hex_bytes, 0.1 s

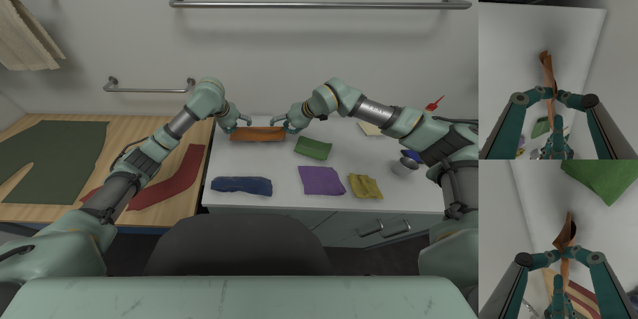R 188 432 519, -24 83 50, -51 33 -80, 32, tips 0 -4 143, 11 8 146, -47 27 147. L -16 434 523, 28 83 48, -46 -32 83, 32, tips 0 3 144, 11 -9 145, -47 -27 147. Base. Head 0 52. Camera 972, 0 79 62, 100 0 0

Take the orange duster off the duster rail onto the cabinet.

8418638167DF81380BE0B80080080080080080080080080083E7A48148138177FEE10800800800800800800800800800800800800800800
